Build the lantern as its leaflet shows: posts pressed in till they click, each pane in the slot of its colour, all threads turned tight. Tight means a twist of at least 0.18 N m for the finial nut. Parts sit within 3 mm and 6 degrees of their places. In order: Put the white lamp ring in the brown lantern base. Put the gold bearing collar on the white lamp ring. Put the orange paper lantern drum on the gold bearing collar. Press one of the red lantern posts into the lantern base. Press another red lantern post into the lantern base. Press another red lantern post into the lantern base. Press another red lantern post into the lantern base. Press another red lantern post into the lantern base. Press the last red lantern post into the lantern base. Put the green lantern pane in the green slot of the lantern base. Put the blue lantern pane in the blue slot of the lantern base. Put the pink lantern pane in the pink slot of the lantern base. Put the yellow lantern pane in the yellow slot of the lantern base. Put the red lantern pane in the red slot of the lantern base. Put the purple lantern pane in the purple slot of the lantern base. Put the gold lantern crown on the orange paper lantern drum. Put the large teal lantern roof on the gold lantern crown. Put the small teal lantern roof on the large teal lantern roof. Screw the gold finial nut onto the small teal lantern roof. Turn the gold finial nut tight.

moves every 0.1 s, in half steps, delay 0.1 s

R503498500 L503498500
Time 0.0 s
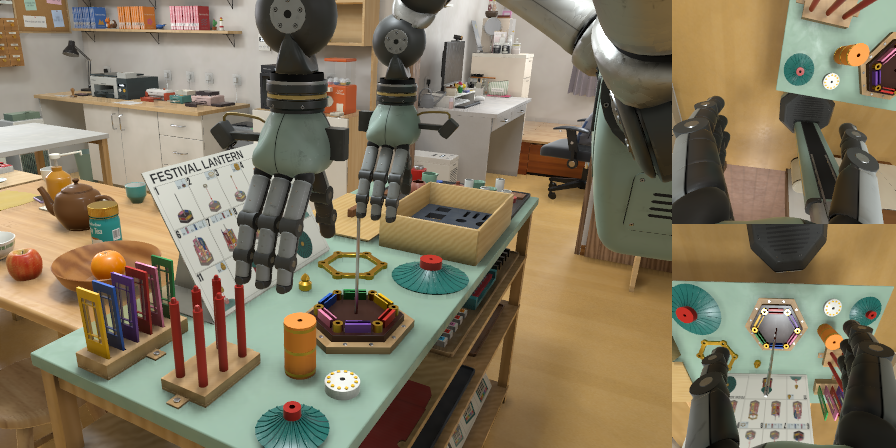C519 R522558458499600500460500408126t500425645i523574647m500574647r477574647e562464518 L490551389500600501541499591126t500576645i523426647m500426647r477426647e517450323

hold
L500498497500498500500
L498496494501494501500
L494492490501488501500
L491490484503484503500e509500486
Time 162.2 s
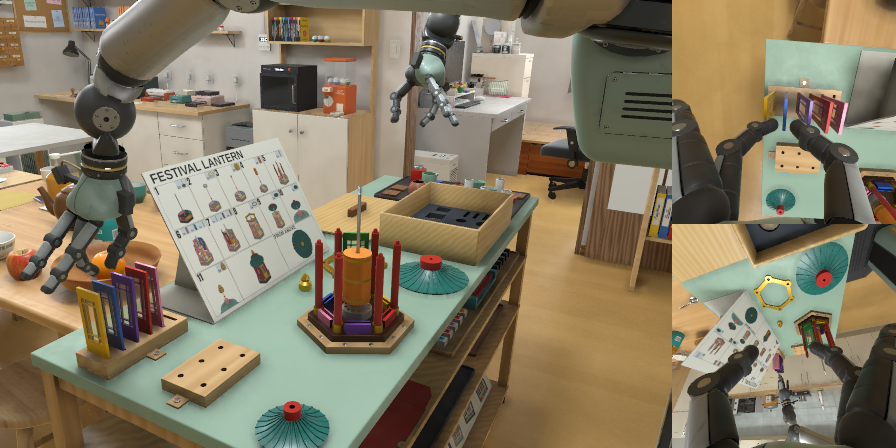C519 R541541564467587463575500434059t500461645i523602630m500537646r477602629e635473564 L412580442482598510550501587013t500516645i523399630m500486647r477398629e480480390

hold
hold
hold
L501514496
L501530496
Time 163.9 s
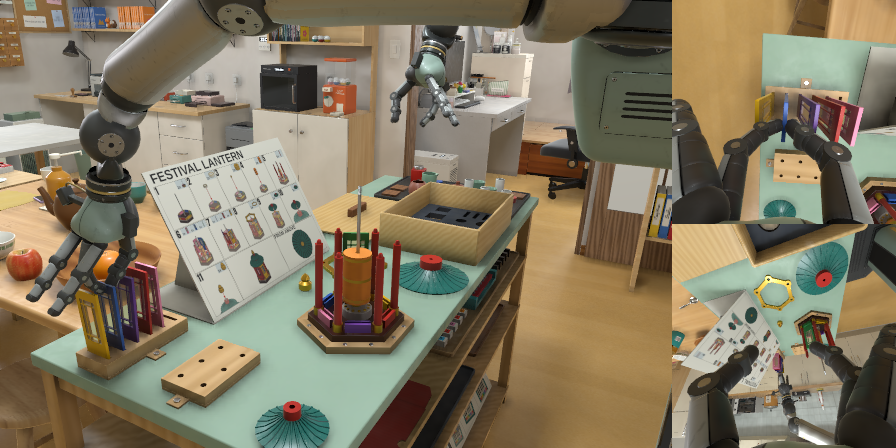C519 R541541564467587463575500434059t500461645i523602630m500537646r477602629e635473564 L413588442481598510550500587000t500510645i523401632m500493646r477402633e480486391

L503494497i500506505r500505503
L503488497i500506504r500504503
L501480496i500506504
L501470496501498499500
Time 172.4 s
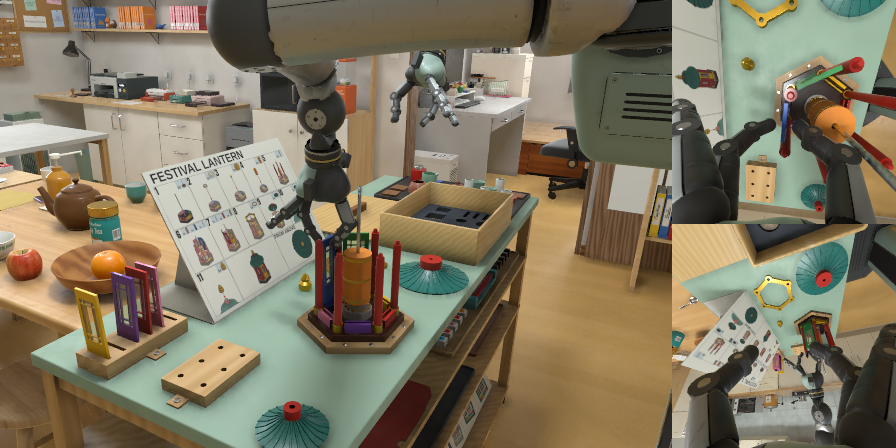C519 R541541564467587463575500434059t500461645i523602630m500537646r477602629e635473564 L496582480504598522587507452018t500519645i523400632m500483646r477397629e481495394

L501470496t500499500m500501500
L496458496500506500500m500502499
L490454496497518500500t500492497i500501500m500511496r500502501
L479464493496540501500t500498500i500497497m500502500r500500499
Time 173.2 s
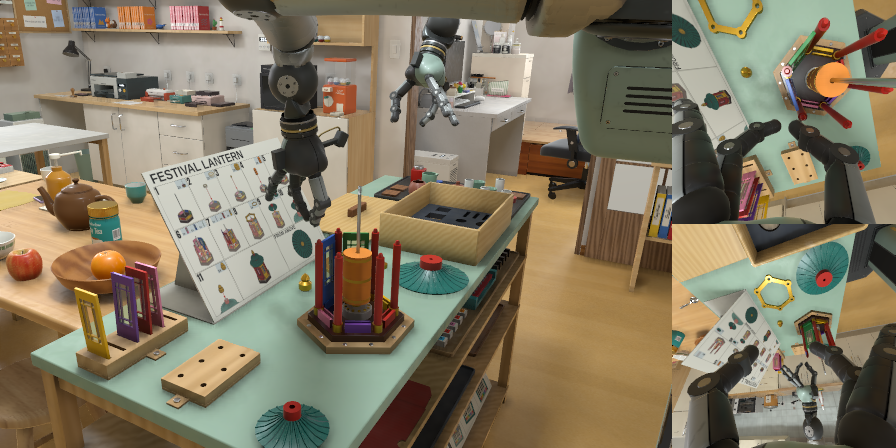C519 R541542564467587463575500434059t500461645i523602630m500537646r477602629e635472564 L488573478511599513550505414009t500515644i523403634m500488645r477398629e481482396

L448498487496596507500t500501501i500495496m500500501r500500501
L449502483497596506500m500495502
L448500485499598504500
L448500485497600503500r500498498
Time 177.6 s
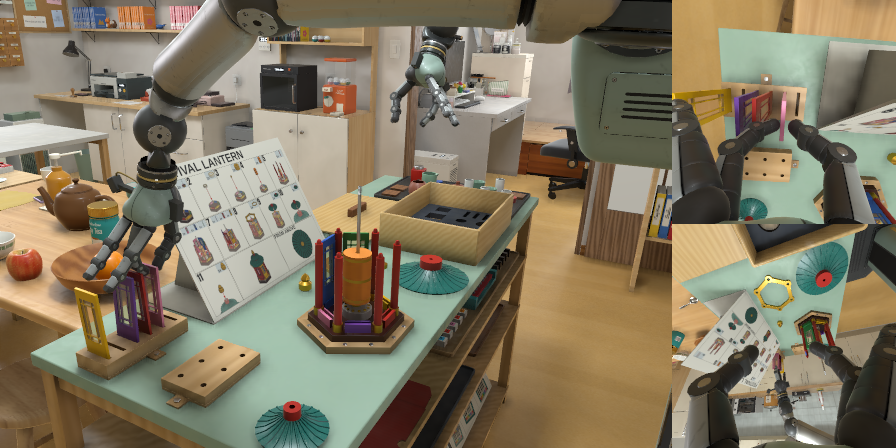C519 R541541564467587463575500434059t500461645i523602630m500537646r477602629e635473564 L424588461482598510550500587007t500513645i523400631m500489647r477399631e483486402

Lt500496500m500505500
Lt500498500m500502500
Lt500494497i500499499m500510495r500499499
Lt500487494i500502501m500520489r500502501
Lt500482490i500505504m500527483r500505504
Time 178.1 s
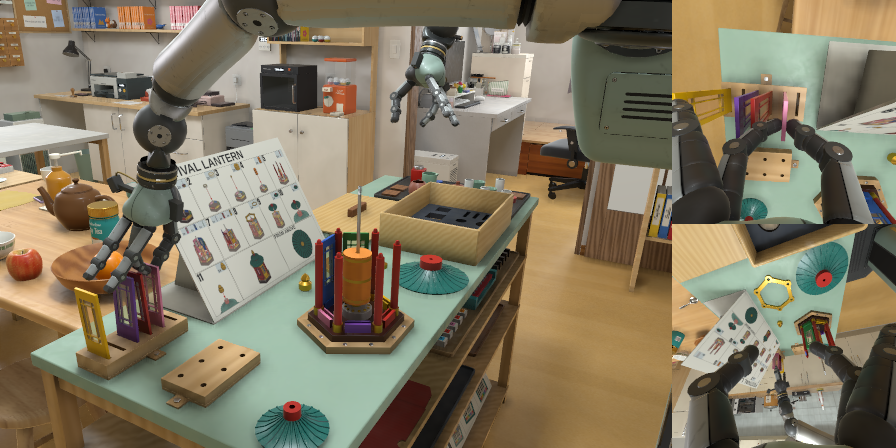C519 R541541564467587463575500434059t500461645i523602630m500537646r477602629e635473564 L424588461482598510550500587002t500511645i523400632m500491647r477400632e483486402

Li500506505m500526485r500506505
L503496497i500505503m500526485r500505504
L503492497i500503502r500503502
L501484496i500503502r500503502
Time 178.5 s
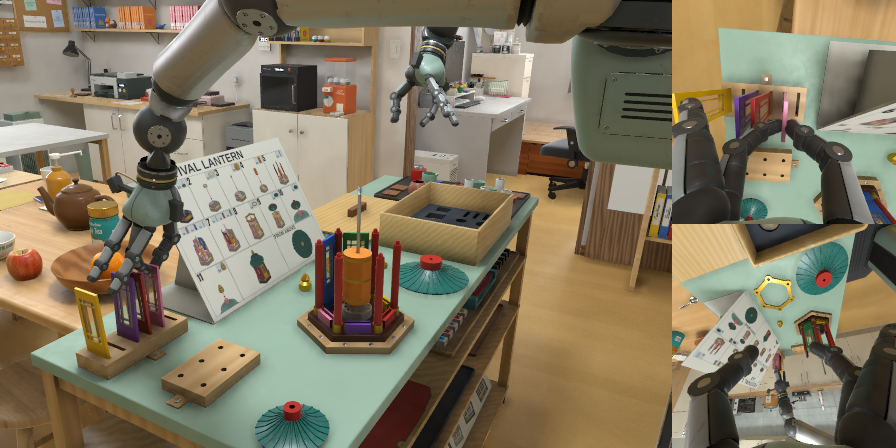C519 R541542564467587463575500434059t500461645i523602630m500537646r477602629e635473564 L424589461482598510550500587000t500509644i523408638m500493646r477408638e483486402

L501474496i500506503
L503462497i500505503r500503502
L506452497
L523452494500504500500i500505503
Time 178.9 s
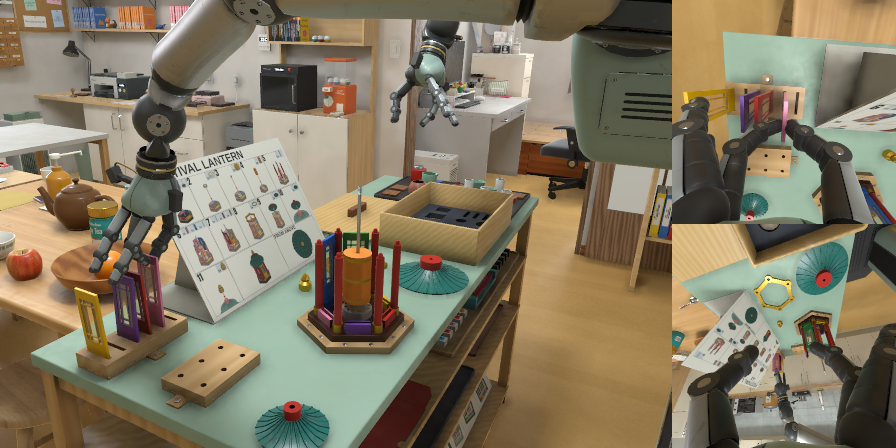C519 R541541564467587463575500434059t500461645i523602630m500537646r477602629e635473564 L424585461482598510550500587000t500509644i523413641m500493646r477410639e483482401

L551466491500512500500
L576480488500518500500
L598492487499524501500
L612496487499528501500
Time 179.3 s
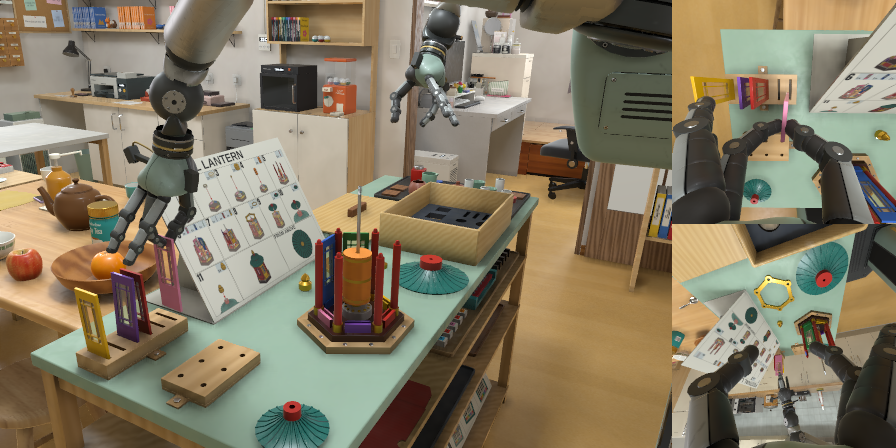C519 R541542564467587463575500434059t500461645i523602630m500537646r477602629e635473564 L434576460482598511557501582000t500509644i523418644m500493646r477413641e481474393

L623498487496528501500
L626498487496530501500
L629496487497532503500
L620496487499528501500
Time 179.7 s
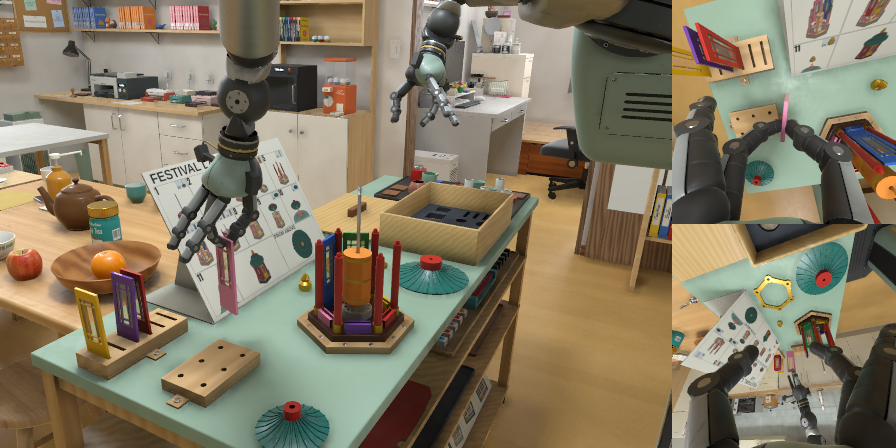C519 R541541564467587463575500434059t500461645i523602630m500537646r477602629e635473564 L460576459482598513573504568000t500509644i523419644m500493646r477413641e481469385

L610498488499526499500
L590502494499520499500
L566506504500512500500
L542506508
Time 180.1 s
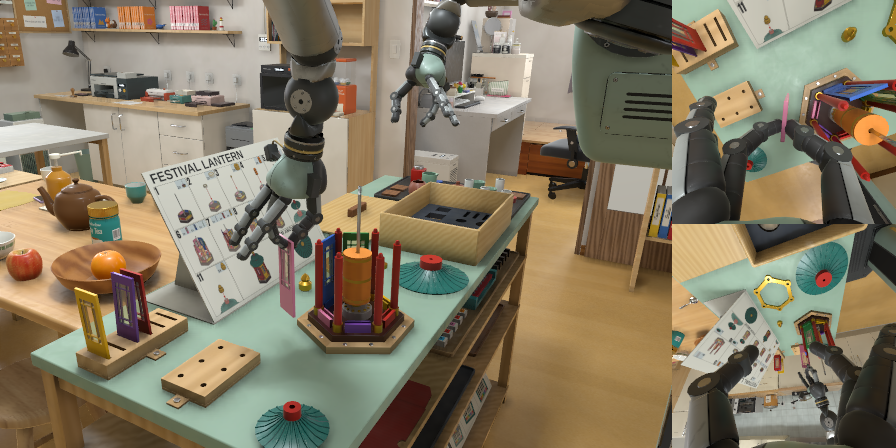C519 R541541564467587463575500434059t500461645i523602630m500537646r477602629e635473564 L484576457484598515585506553000t500509644i523419644m500493646r477413641e481467385

L523502506
L510500501
L503500497
hold
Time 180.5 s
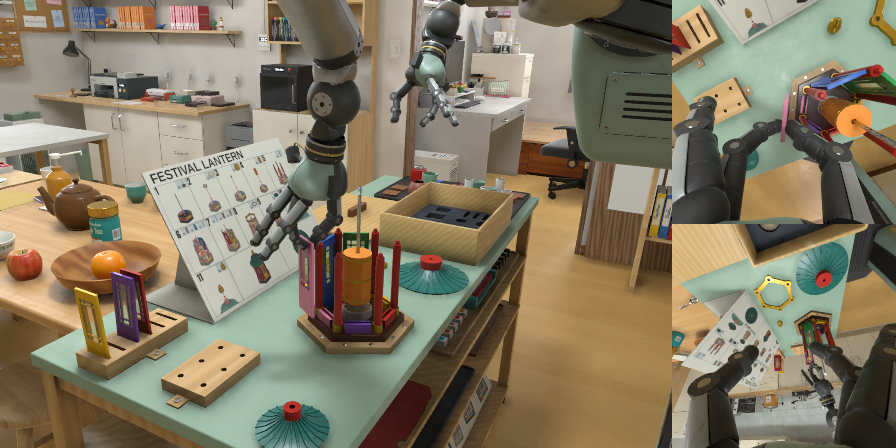C519 R541542564467587463575500434059t500461645i523602630m500537646r477602629e635473564 L490577459484598515586506551000t500509644i523419644m500493646r477413641e481467388

hold
hold
L513500504
L525500511
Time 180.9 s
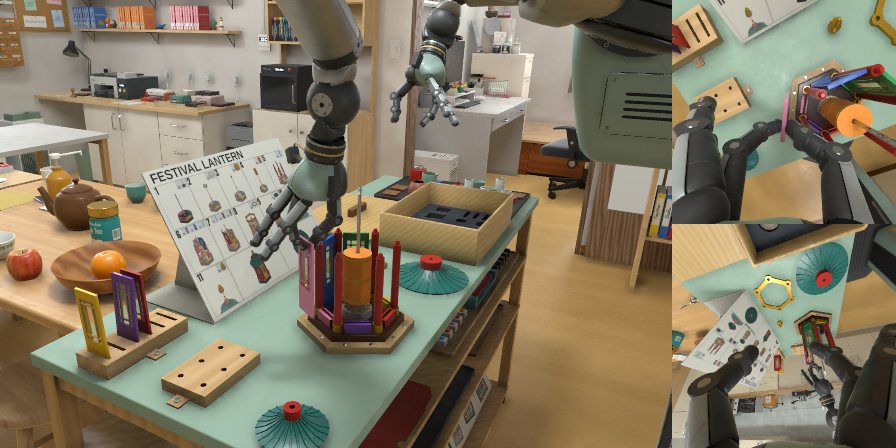C519 R541541564467587463575500434059t500461645i523602630m500537646r477602629e635473564 L490577459484598515586506551000t500509644i523419644m500493646r477413641e481467388

L537500517499502501500e510496541
L542500520
L535502515499500501500
L521504507
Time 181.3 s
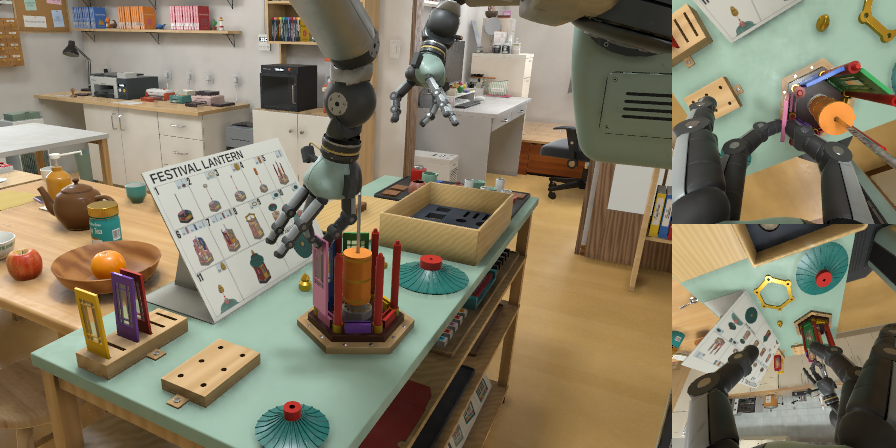C519 R541541564467587463575500434059t500461645i523602630m500537646r477602629e635473564 L497577463484598515586507551000t500509644i523419644m500493646r477413641e483467396

L508504503
hold
hold
hold
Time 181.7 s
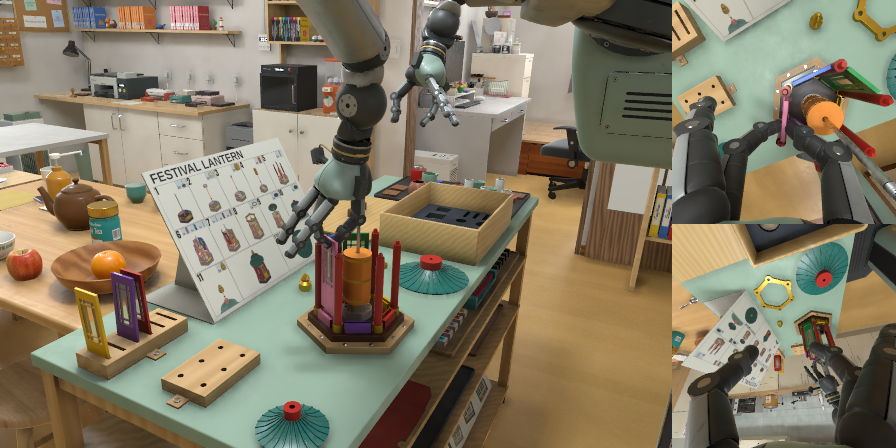C519 R541541564467587463575500434059t500461645i523602630m500537646r477602629e635473564 L499578465484598514586507551000t500509644i523419644m500493646r477413641e484468399

L500498497
L499500496
L499508496
L500512497
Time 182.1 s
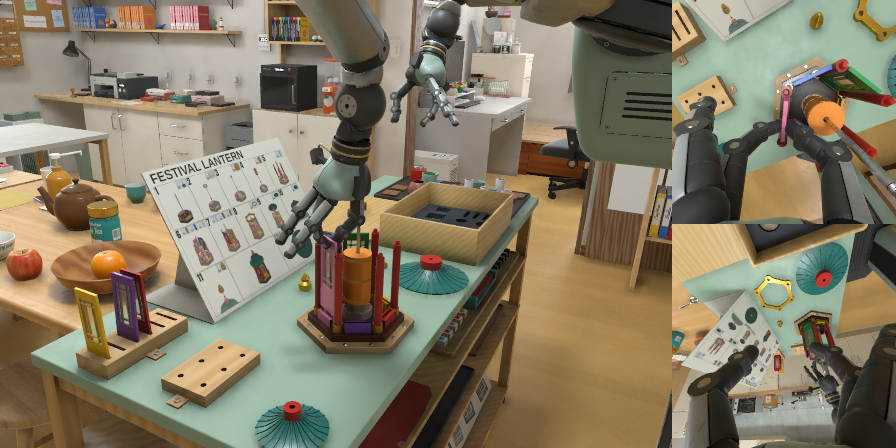C519 R541541564467587463575500434059t500461645i523602630m500537646r477602629e635473564 L499578465484598514586507551000t500509644i523419644m500493646r477413641e484468398

L501508496
L501502496
hold
hold
L499510496
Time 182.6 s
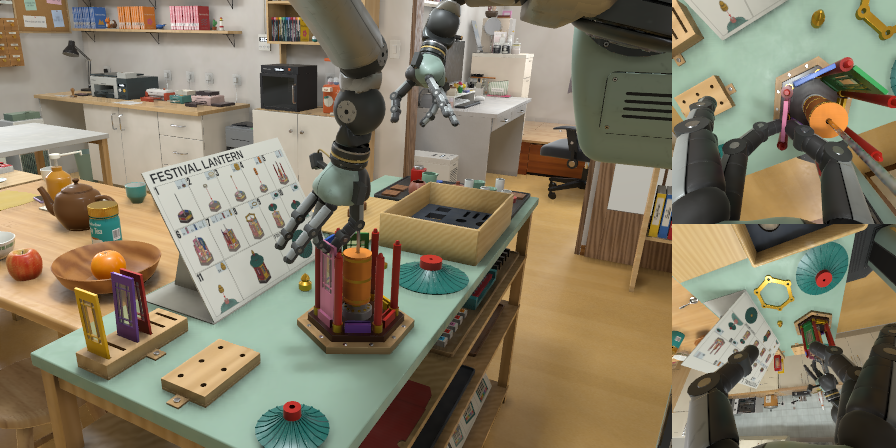C519 R541541564467587463575500434059t500461645i523602630m500537646r477602629e635473564 L499580464484598514586507551000t500509644i523419644m500493646r477413641e483469399

L496518493
L497514494
hold
hold
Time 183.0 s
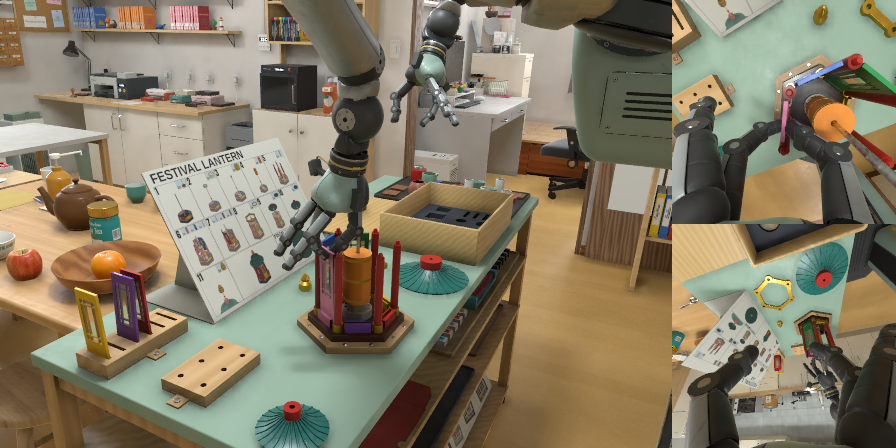C519 R541541564467587463575500434059t500461645i523602630m500537646r477602629e635473564 L498583464484598514586507551000t500509644i523419644m500493646r477413641e483471399

hold
Lt500492496m500514493
Lt500499500m500501500
Lt500501500m500499500
hold
Lt500501499m500500499
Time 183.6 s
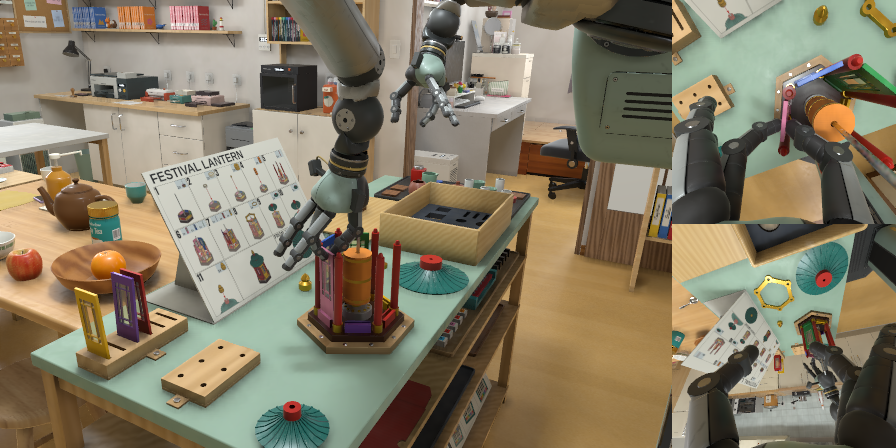C519 R541541564467587463575500434059t500461645i523602630m500537646r477602629e635473564 L498583464484598514586507551002t500510644i523419644m500491647r477413641e483471399

Lm500500499
Lt500505500i500499499m500496500r500499499
Lt500509501i500489493m500492500r500492494
Lt500508501i500487492m500493500r500491494
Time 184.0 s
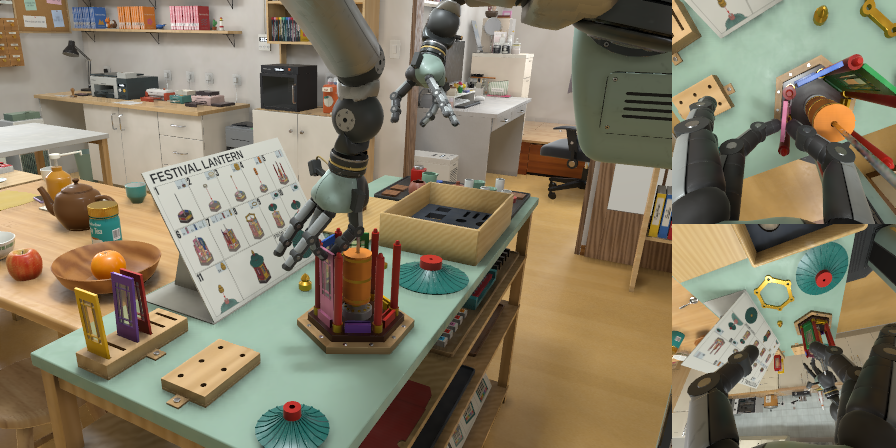C519 R541541564467587463575500434059t500461645i523602630m500537646r477602629e635473564 L498583464484598514586507551005t500512644i523419644m500489646r477413641e483471399

Lt500504500i500487491m500496500r500490492
Lt500501500i500488491r500491493
Li500491493r500493494
Li500493495
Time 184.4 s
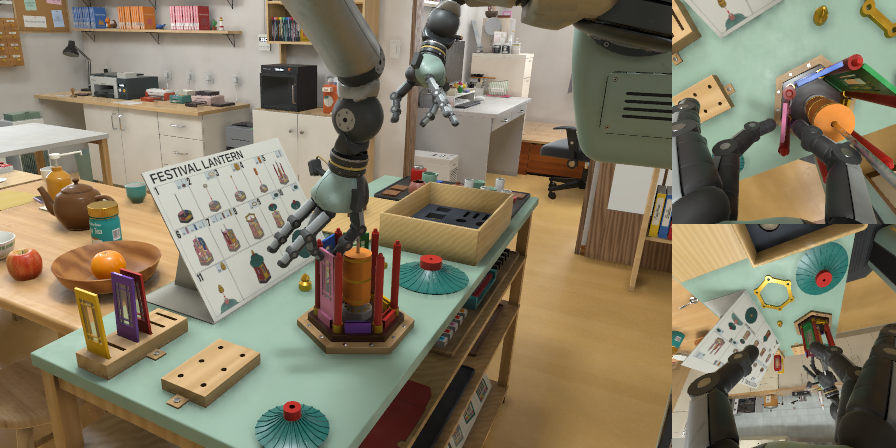C519 R541541564467587463575500434059t500461645i523602630m500537646r477602629e635473564 L498583464484598514586507551018t500518644i523406636m500483646r477404635e483471399

hold
Li500499499r500497498
Li500499499
Lr500497498
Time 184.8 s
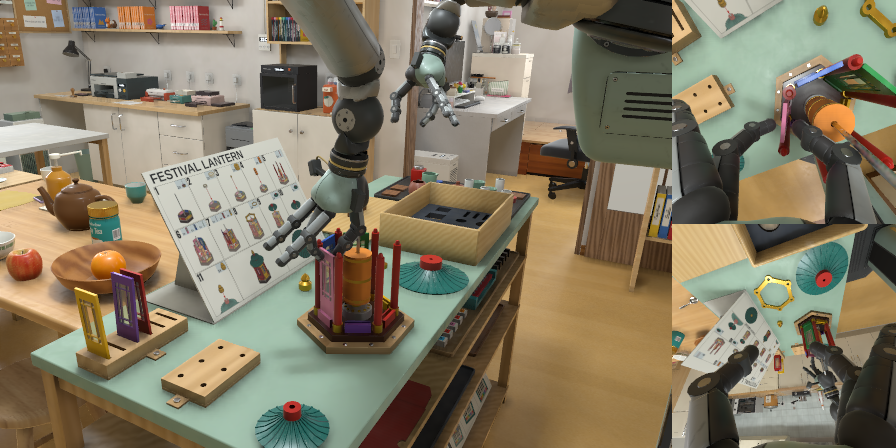C519 R541541564467587463575500434059t500461645i523602630m500537646r477602629e635473564 L498583464484598514586507551018t500518644i523399631m500483646r477400631e483471399

L500496497
L500490497
L500478497
L500468497m500501500
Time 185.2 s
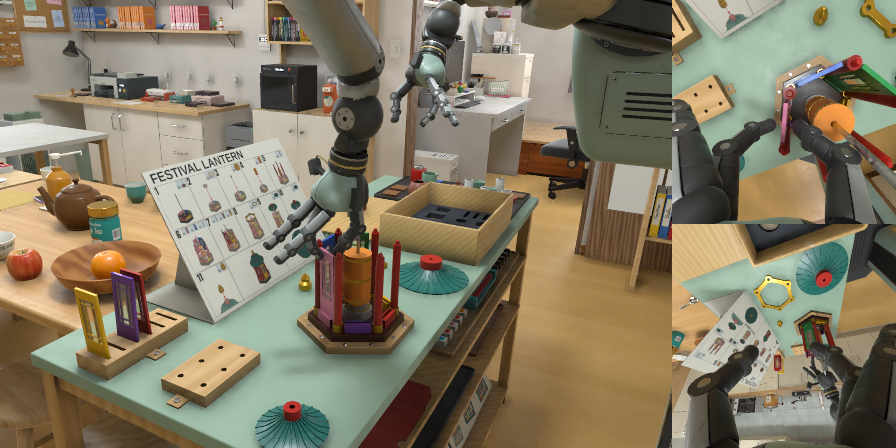C519 R541541564467587463575500434059t500461645i523602630m500537646r477602629e635473564 L498582464484598514586507551018t500518644i523399631m500483646r477398629e483471398

L494458494500494500500t500499500
L484454490500482500500t500493498i500501500m500510497r500501501
L465466482500462500500t500498500i500498498m500502500r500499499
L445484473499440499500t500496499i500499499m500506498r500500499
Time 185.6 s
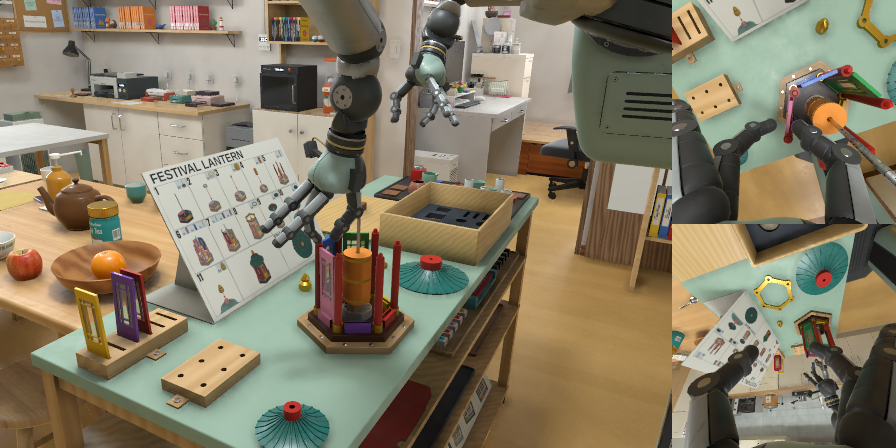C519 R541541564467587463575500434059t500461645i523602630m500537646r477602629e635473564 L497575464483598514584507554017t500518644i523399631m500484646r477398630e483465396

L428498470497424494500t500491497i500500499m500513495r500502502
L421506469496412490500t500501500i500497497m500500501r500498498e496516496
L416506471496406487500t500503502m500494503
L415504472497400483500t500505502i500493494
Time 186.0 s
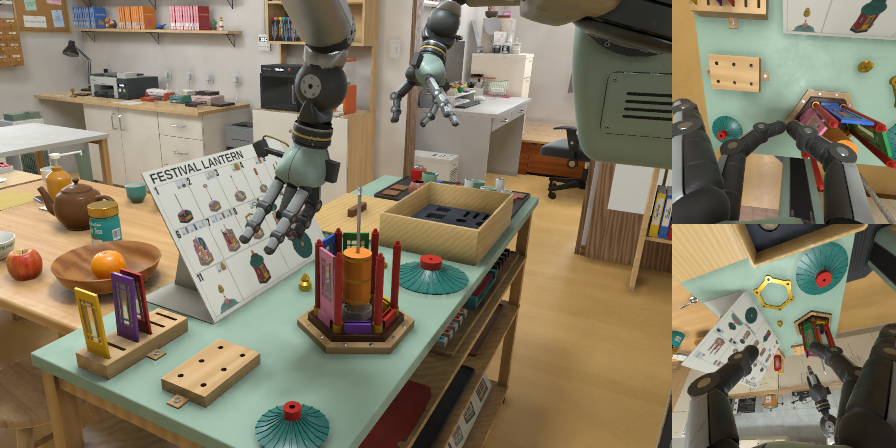C519 R541542564467587463575500434059t500461645i523602630m500537646r477602629e635473564 L482573457483599501542506591000t500511643i523403634m500495643r477401633e482467393

L416504473501400482500r500496496
L416504473506400480500i500496496
L416502471510400482500
L418502472514402483500
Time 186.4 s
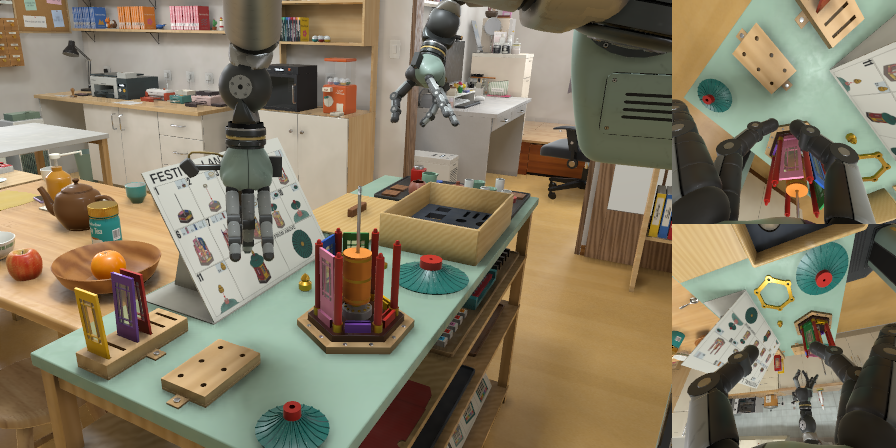C519 R541542564467587463575500434059t500461645i523602630m500537646r477602629e635473564 L463574452501600495468505595012t500516645i523398629m500486647r477400631e480474388

L421504472517402486500
L421504472518402490500
L421502472521402496500
L421500472521400499500
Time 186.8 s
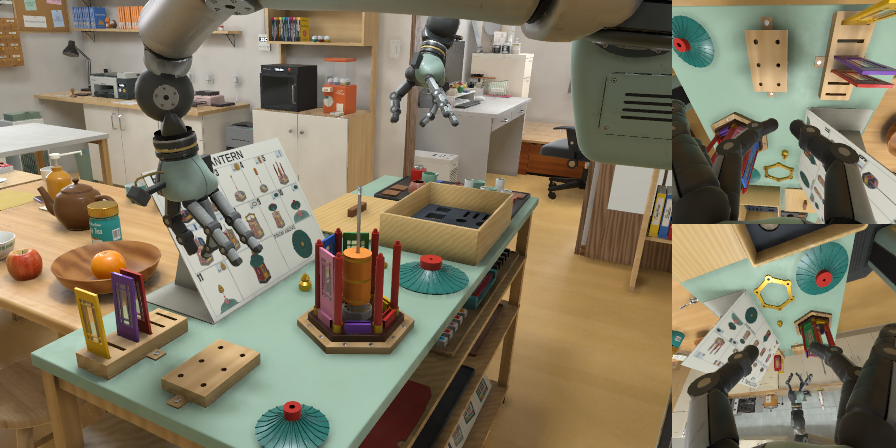C519 R541541564467587463575500434059t500461645i523602630m500537646r477602629e635473564 L445575446510599512412503548013t500516645i523398629m500486647r477400631e478482378

L422500471520400503500
L424500475517402506500e503526452
L425498476513402507500e503516472
L428498479509404508500
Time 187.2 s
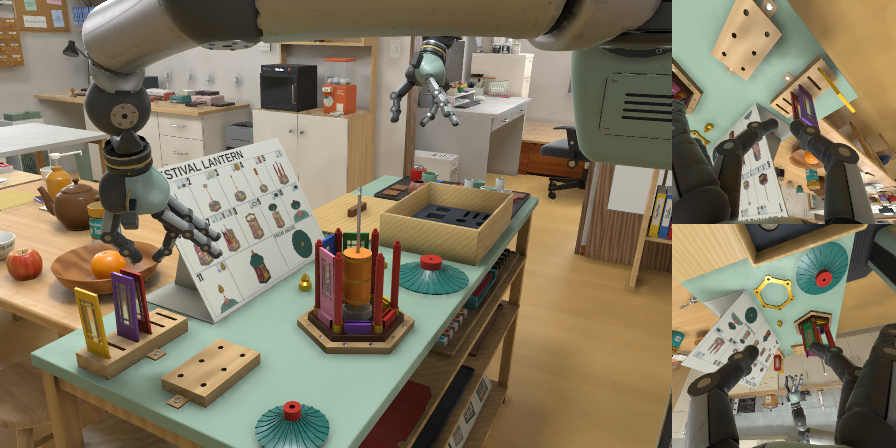C519 R541541564467587463575500434059t500461645i523602630m500537646r477602629e635473564 L428575440493596529403501475013t500516645i523398629m500486647r477400631e479489364

L435500483504414507500
L446504486501430504500
L463512489501452501500
L479520493500470500500
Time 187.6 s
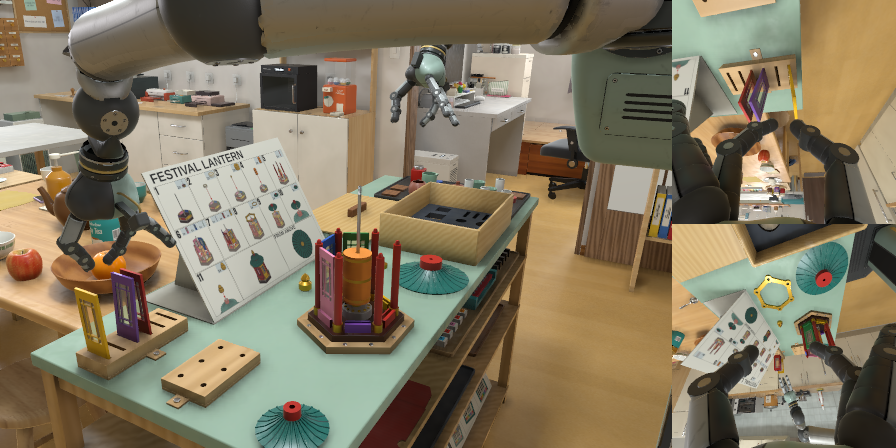C519 R541541564467587463575500434059t500461645i523602630m500537646r477602629e635473564 L412575436473594521438500421013t500516645i523398629m500486647r477400631e479492366

L491518494499486501500
L500510497
hold
L501500499
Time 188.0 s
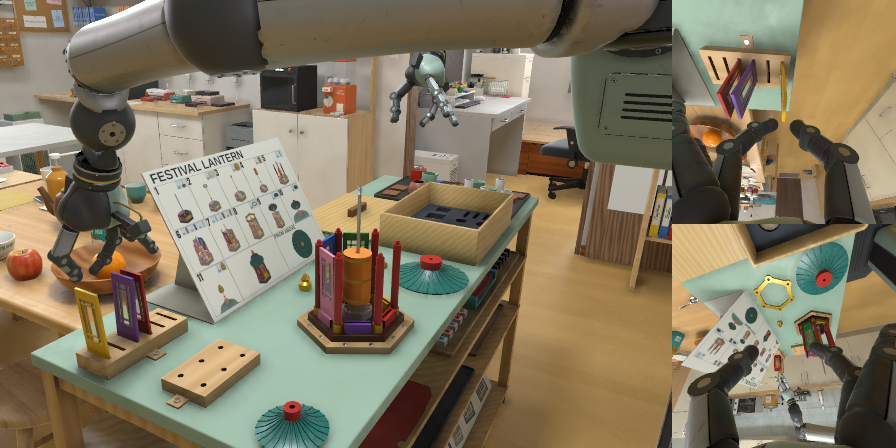C519 R541542564467587463575500434059t500461645i523602630m500537646r477602629e635473564 L409579435471594517450500414013t500516645i523398629m500486647r477400631e479494369

hold
hold
L503516497500498500500
L503532497
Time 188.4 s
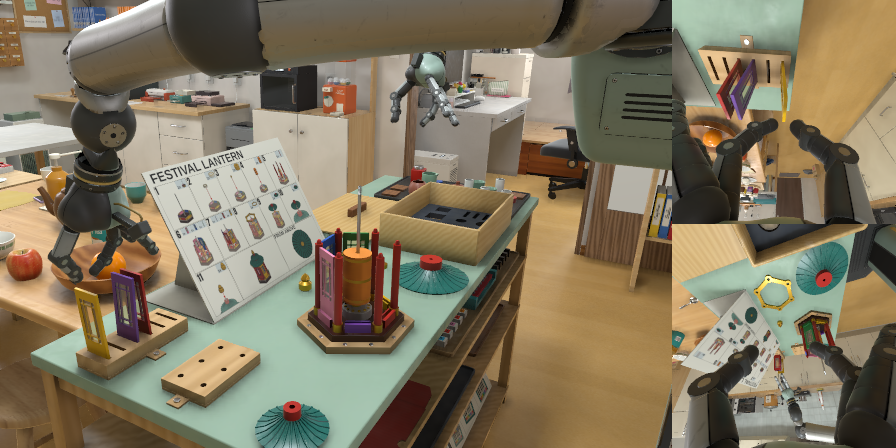C519 R541541564467587463575500434059t500461645i523602630m500537646r477602629e635473564 L409579435471594517449500414013t500516645i523398629m500486647r477400631e479494369

L503538497501498501500
L501532499t500499500m500502500r500497498
L503520497t500496500m500505500
L503506497
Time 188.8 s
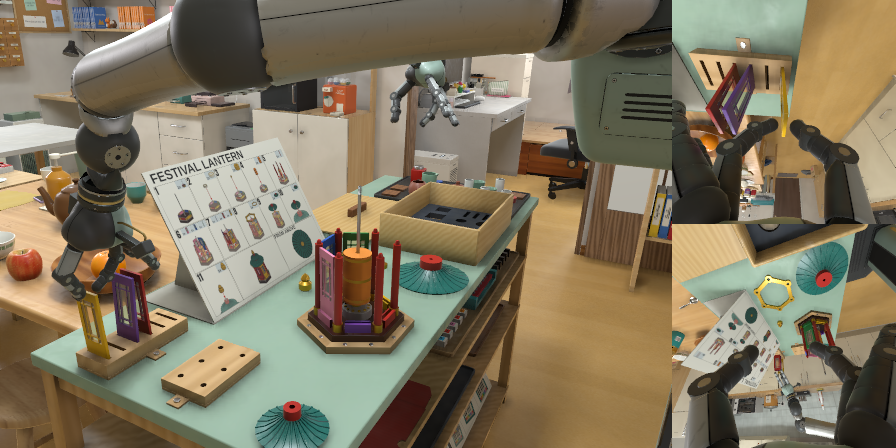C519 R541541564467587463575500434059t500461645i523602630m500537646r477602629e635473564 L409587435470594517451500413013t500516645i523398629m500486647r477400631e479498370

Lt500496500m500506500
Lt500496500m500506500
Lt500496501m500506500
Lt500497499m500506497
